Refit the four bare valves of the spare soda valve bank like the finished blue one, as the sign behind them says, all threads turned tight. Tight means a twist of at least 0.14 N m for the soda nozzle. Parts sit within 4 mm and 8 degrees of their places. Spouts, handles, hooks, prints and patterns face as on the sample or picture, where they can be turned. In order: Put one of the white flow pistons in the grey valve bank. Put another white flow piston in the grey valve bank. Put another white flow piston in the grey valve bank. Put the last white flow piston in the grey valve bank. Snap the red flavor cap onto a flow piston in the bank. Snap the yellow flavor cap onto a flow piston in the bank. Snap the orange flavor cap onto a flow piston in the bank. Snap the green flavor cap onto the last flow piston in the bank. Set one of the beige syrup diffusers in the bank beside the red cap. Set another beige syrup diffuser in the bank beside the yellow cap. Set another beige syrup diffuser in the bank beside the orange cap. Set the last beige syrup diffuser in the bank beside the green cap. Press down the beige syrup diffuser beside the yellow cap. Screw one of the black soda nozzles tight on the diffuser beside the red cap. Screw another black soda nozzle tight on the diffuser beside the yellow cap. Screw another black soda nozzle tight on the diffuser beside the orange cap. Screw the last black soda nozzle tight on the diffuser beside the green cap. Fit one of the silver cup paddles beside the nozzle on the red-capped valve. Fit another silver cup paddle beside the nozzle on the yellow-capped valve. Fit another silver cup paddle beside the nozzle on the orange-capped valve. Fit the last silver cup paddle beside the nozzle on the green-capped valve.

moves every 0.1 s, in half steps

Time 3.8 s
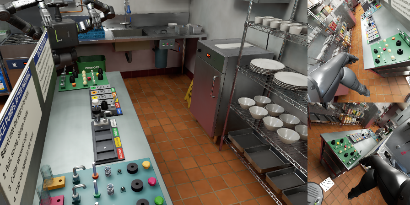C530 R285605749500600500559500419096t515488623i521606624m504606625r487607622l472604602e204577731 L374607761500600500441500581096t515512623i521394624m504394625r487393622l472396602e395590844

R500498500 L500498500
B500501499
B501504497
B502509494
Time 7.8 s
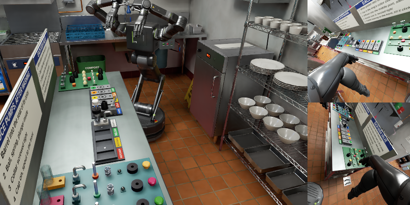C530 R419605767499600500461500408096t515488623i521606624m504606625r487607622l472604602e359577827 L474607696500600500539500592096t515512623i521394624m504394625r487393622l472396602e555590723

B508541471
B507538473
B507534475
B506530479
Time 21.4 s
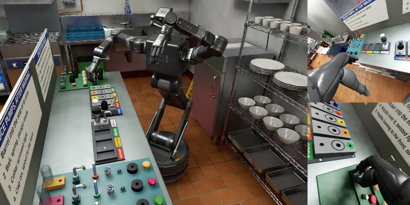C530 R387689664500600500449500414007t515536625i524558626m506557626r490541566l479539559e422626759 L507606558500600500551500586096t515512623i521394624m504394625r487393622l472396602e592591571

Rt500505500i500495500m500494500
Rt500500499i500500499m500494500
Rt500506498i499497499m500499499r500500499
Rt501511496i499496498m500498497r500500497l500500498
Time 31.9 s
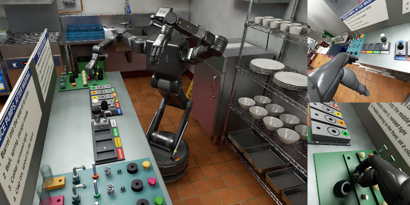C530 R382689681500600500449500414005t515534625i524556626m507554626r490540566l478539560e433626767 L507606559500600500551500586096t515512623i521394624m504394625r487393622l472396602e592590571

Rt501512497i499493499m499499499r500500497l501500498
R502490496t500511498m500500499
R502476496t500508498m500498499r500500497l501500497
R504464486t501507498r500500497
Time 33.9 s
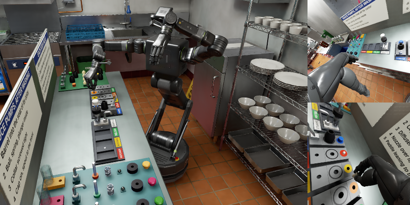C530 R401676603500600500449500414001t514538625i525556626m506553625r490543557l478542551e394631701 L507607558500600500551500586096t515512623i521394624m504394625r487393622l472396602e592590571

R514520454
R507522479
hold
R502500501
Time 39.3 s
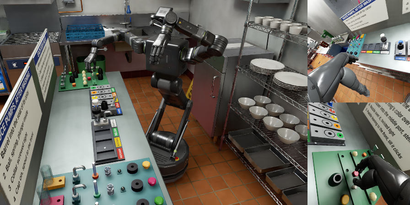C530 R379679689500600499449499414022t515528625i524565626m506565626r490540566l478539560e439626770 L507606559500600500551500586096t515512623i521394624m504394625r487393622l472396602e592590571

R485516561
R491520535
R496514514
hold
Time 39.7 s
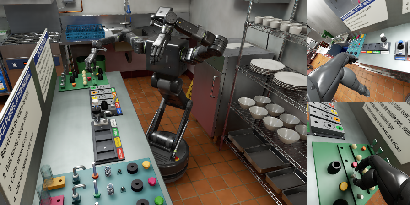C530 R376683698500600499449499414022t515528625i524565626m506565626r490540566l478539560e443627772 L507606559500600500551500586096t515512623i521394624m504394625r487393622l472396602e592590571

hold
R501498498502498501500
hold
hold
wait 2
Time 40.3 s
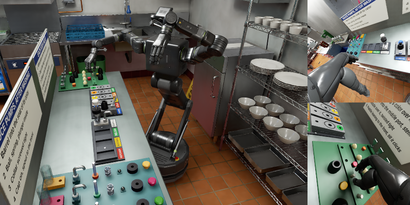C530 R376683699500600500450500413022t515528625i524565626m506565626r490540566l478539560e443627772 L507606559500600500551500586096t515512623i521394624m504394625r487393622l472396602e592590571

R501498494
R500498491
hold
hold
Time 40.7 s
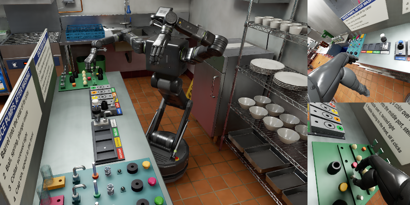C530 R376683698500600500450500413022t515528625i524565626m506565626r490540566l478539560e443627772 L507606559500600500551500586096t515512623i521394624m504394625r487393622l472396602e592590571

hold
R502514501
R501530503
R500532500
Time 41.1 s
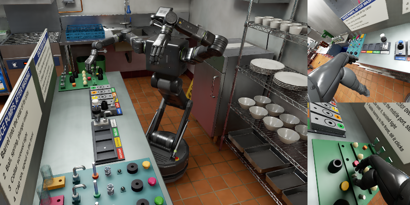C530 R376686698500600500450500413022t515528625i524565626m506565626r490540566l478539560e443627772 L507606559500600500551500586096t515512623i521394624m504394625r487393622l472396602e592590571

R501524498
R502512496
hold
R502500496
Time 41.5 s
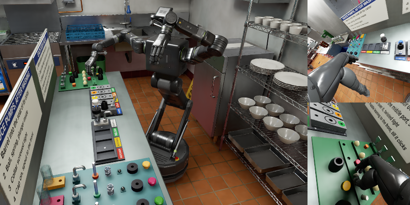C530 R376689698500600500450500413022t515528625i524565626m506565626r490540566l478539560e442627772 L507606559500600500551500586096t515512623i521394624m504394625r487393622l472396602e592590571

Rt500504500i500496500m500497500
Rt500506500i500494500m500494500
Rt499506500i500494500
Rt499506500i500494500m500494500
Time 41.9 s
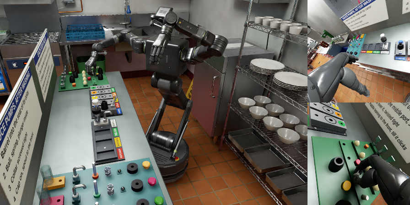C530 R376690698500600500450500413010t515534625i524559626m506560626r490540566l478539560e442627772 L507606559500600500551500586096t515512623i521394624m504394625r487393622l472396602e592590571

Rt500505500i500494500m500494500
Rt500506500i500494500m500494500
Rt500501499i500498499m500494499
R501498498t501505498i499496498m500498499
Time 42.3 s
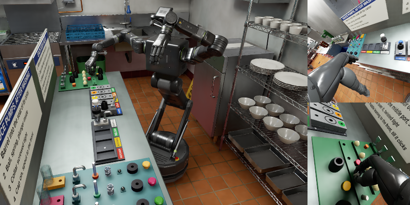C530 R376689698500600500450500413005t514535625i524555626m507554626r490540566l478539560e442627772 L507606559500600500551500586096t515512623i521394624m504394625r487393622l472396602e592590571

Rt502510497i499495498m499498498r500500498l501501498
Ri499496499r500500497
R501494498t501509498r500500497l501500497
R502482496t501507498i498494498m500498499r500500497l500500498
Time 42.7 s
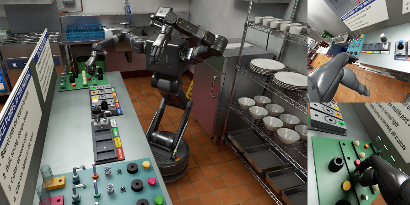C530 R376689698500600500450500413003t515538625i524557626m506554625r490540563l479539557e442627772 L507606559500600500551500586096t515512623i521394624m504394625r487393622l472396602e592590571

R501470494r500500497l500500498
R506460477e495498498
R512456455r500501498l500501498
R517458429
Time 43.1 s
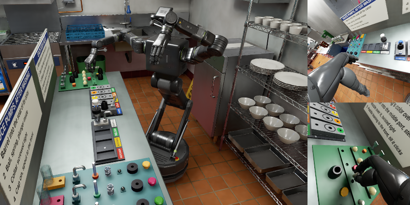C530 R378681692500600500450500414003t514537625i524556626m506554625r490541560l478540554e441627771 L507606559500600500551500586096t515512623i521394624m504394625r487393622l472396602e592590571

R523466407
R528476396i499493498r500501498l500500499
R529482392e434500457
R529486392e429508448
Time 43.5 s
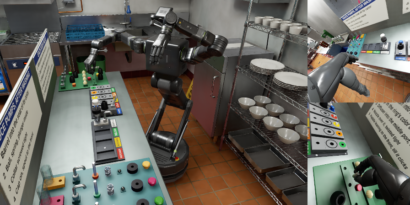C530 R383676671500600500450500413003t514537625i525555626m506554625r490542558l478541553e429624764 L507606558500600500551500586096t515512623i521394624m504394625r487393622l472396602e592590571

R528486390500502500500
R530490391t502508497l501501499
R530492391
R529496392
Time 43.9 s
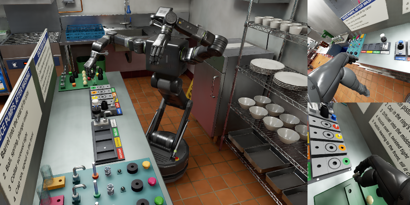C530 R389675649500600500449500414002t514537624i525555626m506554625r490542558l479541552e413626750 L507606558500600500551500586096t515512623i521394624m504394625r487393622l472396602e592590571

R529498392i498493497
R530500391r500501499
R528502394
R528506401t503509498l500500499
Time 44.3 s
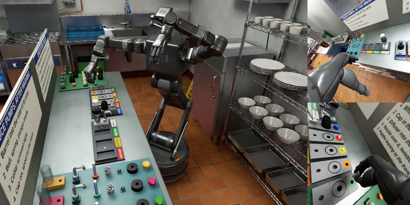C530 R395675626501600500449500414002t514537624i525555626m506554625r490543557l479542552e400630729 L507607558500600500551500586096t515512623i521394624m504394625r487393622l472396602e592590571

R524508414e471508410
R518516440
R510522467499500502500
R505518489t503509497r499500499
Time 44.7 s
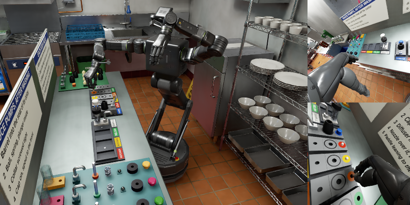C530 R398680615500600500449500414002t514537625i525555626m506554625r490543557l478541552e396632715 L507607558500600500551500586096t515512623i521394624m504394625r487393622l472396602e592590571

hold
R502498501
hold
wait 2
R503496503
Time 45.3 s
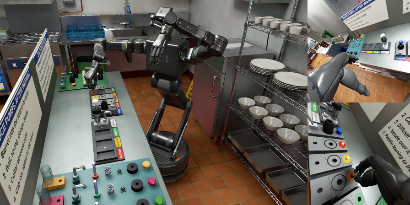C530 R398680615500600500449500414002t514538624i525555626m506554625r489543556l478541551e396632714 L507607558500600500551500586096t515512623i521394624m504394625r487393622l472396602e592590571

Ri497492497
hold
R502498501
hold
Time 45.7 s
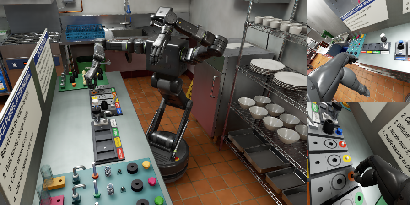C530 R398680615500600500449500414002t514537624i524556626m506554625r489543556l478541551e396632714 L507607558500600500551500586096t515512623i521394624m504394625r487393622l472396602e592590571

R502498501
R502500501497500501500
R504506502495500502500
R504512502492500503500
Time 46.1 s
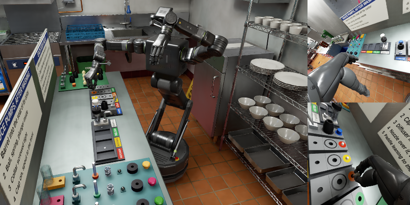C530 R398681615499600497449497414002t514537624i524556626m506554625r489543556l478541551e396632715 L507607558500600500551500586096t515512623i521394624m504394625r487393622l472396602e592590571

R504514500
R503518499
R502524501
R502524501
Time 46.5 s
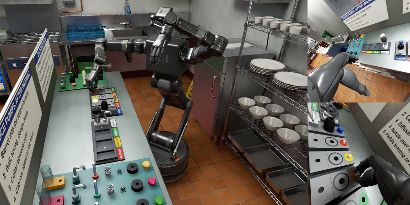C530 R398685615499600496449496414002t514537624i524556626m506554625r489543556l478541551e397633716 L507607558500600500551500586096t515512623i521394624m504394625r487393622l472396602e592590571

hold
hold
hold
Rt503507498i499494498
Rt501502500i500498500m500499500
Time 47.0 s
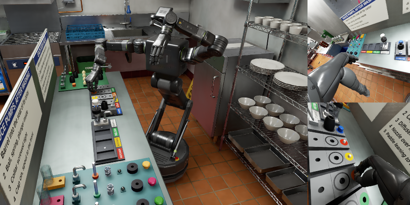C530 R398686615499600495449495414002t514537624i524556626m506554625r489543556l478541551e397634716 L507607558500600500551500586096t515512623i521394624m504394625r487393622l472396602e592590571

Rt500499500i500501500m500501500
Rt500498500i499501500m500501500
Rt500497500i499501500m500502500
Rt500497500i499502499m500503500
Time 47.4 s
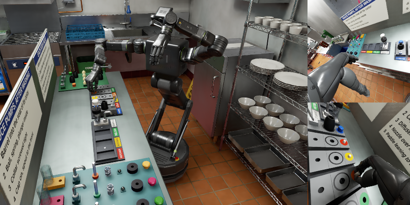C530 R398686615499600495449495414005t514537624i524558627m506556625r489543556l478541551e397634716 L507607558500600500551500586096t515512623i521394624m504394625r487393622l472396602e592590571

Rt500493500i500506499m500507500r500499501l500499501
Rt501492501i500506499m500507500r500499504l500499504
Rt501491501i500504500m500504500l500499503
Ri500501500r500499507l501499506
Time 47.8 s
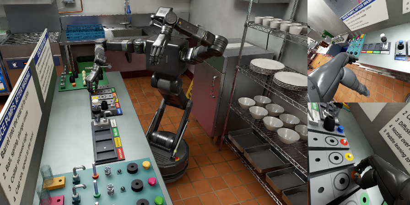C530 R398686615499600495449495414016t514532624i523564625m506563625r490541560l478540554e397634716 L507607558500600500551500586096t515512623i521394624m504394625r487393622l472396602e592590571

R502498501t501493501i500499500l501499504
R501484503r500499504l501499503
R499470511500498500500t501493501i500502500m500502500
R492466536500494500500t500499500i500502500r500500501l500500501
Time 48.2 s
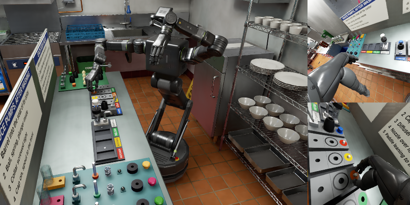C530 R398683616499600496450496414023t515525625i523564625m506564625r490540565l479539559e397633717 L507607558500600500551500586096t515512623i521394624m504394625r487393622l472396602e592590571

R484472563502492501500t500502500
R478478587503490499500t500504500
R474484600501490498500
R473488608501490498500
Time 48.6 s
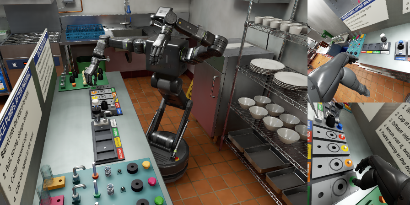C530 R393679632499600497456497410022t516528625i523565625m506565625r490540566l478539559e403629735 L507607558500600500551500586096t515512623i521394624m504394625r487393622l472396602e592590571

R473490607500490500500
R472492606500490500500
R471494608503490499500e567488579
R471496608503490499500
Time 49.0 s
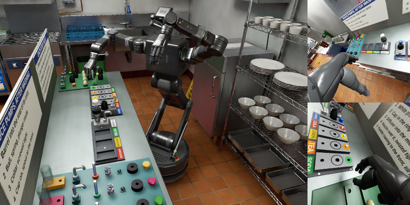C530 R388678652499600497461497408022t516528625i523565625m506565625r490540566l478539559e417625754 L507606558500600500551500586096t515512623i521394624m504394625r487393622l472396602e592590571

R472498606502490501500
R473500607502490501500
R473498607503490499500
R472498606503488499500
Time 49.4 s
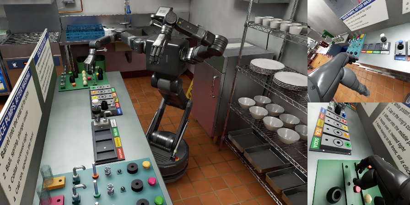C530 R381678678500600498468498405022t516528625i523565625m506565625r490540566l478539559e431624766 L507606559500600500551500586096t515512623i521394624m504394625r487393622l472396602e592590571

R471500603502488501500e548518531
R471502603502490501500e538522522
R472504604503490499500
R474506596503490499500
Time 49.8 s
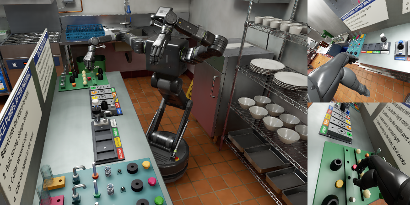C530 R375678701500600499475499403022t516528625i523565625m506565625r490540566l478539559e440628771 L507607559500600500551500586096t515512623i521394624m504394625r487393622l472396602e592590571

R477508584502490501500
R483516561502490501500
R490520537
R496514514502496501500
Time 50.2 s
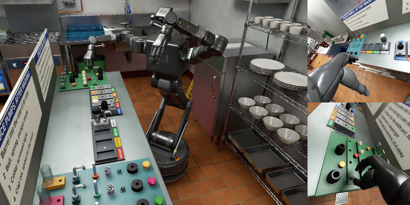C530 R371682715500600499481499402022t516528625i523565625m506565625r490540566l478539559e442630772 L507606559500600500551500586096t515512623i521394624m504394625r487393622l472396602e592590571

R499504502
hold
hold
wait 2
R500498496
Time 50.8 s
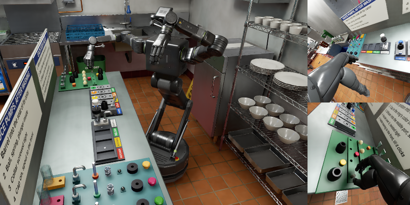C530 R371683716500600500482500402022t516528625i523565625m506565625r490540566l478539559e442630772 L507606559500600500551500586096t515512623i521394624m504394625r487393622l472396602e592590571

R499498493
hold
hold
hold
R501514498
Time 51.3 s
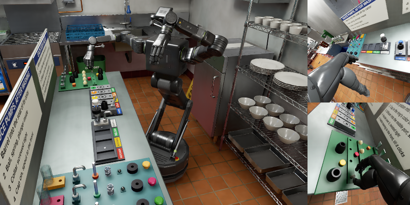C530 R371683715500600500482500402022t516528625i523565625m506565625r490540566l478539559e441630772 L507606559500600500551500586096t515512623i521394624m504394625r487393622l472396602e592590571

R500530500
R498532499
R499526497
R501514498
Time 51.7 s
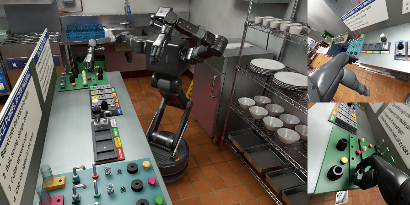C530 R370689715500600500482500402022t516528625i523565625m506565625r490540566l478539559e441632771 L507606559500600500551500586096t515512623i521394624m504394625r487393622l472396602e592590571

hold
hold
Rt499504500i500497500m500497500
Rt499506500i500495500m500495500
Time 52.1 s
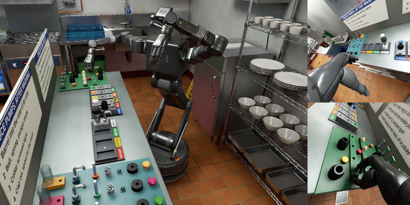C530 R370689716500600500482500402018t515530625i523564625m506563625r490540566l478539559e441632771 L507606559500600500551500586096t515512623i521394624m504394625r487393622l472396602e592590571

Rt500506500i500495500m500495500
Rt500506500i500495500m500495500
Rt500506500i500495500m500495500
Rt500506500i500495500m500495500
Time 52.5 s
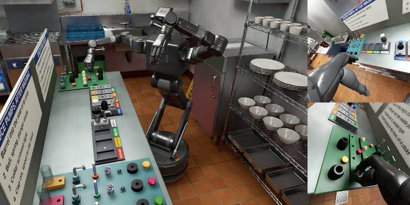C530 R370689716500600500482500402006t515537625i524558626m506557625r490540566l478539559e441632771 L507606559500600500551500586096t515512623i521394624m504394625r487393622l472396602e592590571

Rt500501500i500499500m500495500
Rt500500499i500500499m500495500
Rt501508498i499496499m500499499
Rt501513496i499493498m500499498r500500498l501500498
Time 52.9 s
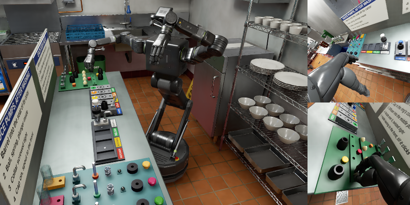C530 R370689716500600500482500402003t515538625i524558626m506554626r490540566l478539559e441632771 L507606559500600500551500586096t515512623i521394624m504394625r487393622l472396602e592590571

R502496496t501512497i499494498r500500497
R502484496t501509498l501500497
R501470494i499493498m500497499r500500497
R505458478r500500497l501500498
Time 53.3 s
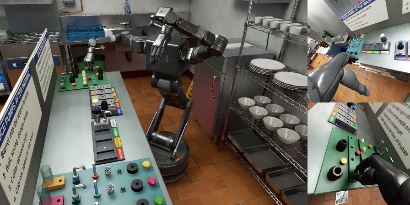C530 R370686715500600500482500402002t514539625i525558626m506554625r490540562l479539556e441631772 L507606559500600500551500586096t515512623i521394624m504394625r487393622l472396602e592590571

R511454457i498493498l500501498
R519458430t502509497m500498499r500501498l500501498
R524466410501500498500r500501498l500501498
R528474401r500501498
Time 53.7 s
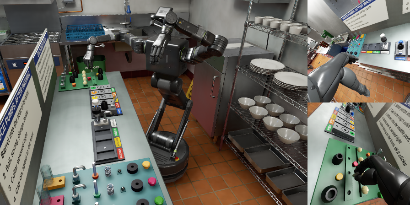C530 R374678703500600500482500402001t514540625i524558626m506554625r490541559l479540554e438628770 L507606559500600500551500586096t515512623i521394624m504394625r487393622l472396602e592590571

R528480394t503509497r500501498l500501499
R529486392l500501499e457496474
R529488392r500501499
R528490394t503510497
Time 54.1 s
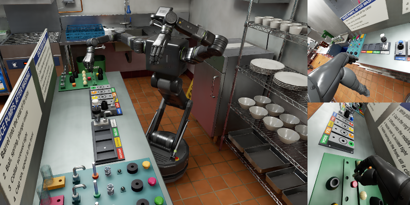C530 R380675681500600500482500402001t514540625i524558626m506554625r490542558l478541552e430626765 L507606559500600500551500586096t515512623i521394624m504394625r487393622l472396602e592590571

R529494392r500501499
R530496391l500500499
R529498392i498492497
R529500392
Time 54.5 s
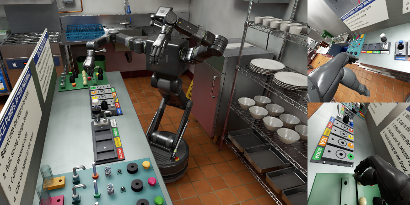C530 R386675656500600500482500402001t514540625i524558626m506554625r490543557l478541551e417625754 L507606558500600500551500586096t515512623i521394624m504394625r487393622l472396602e592590571

R528502394r500500499
R527504402
R525510417
R518518442501500503500
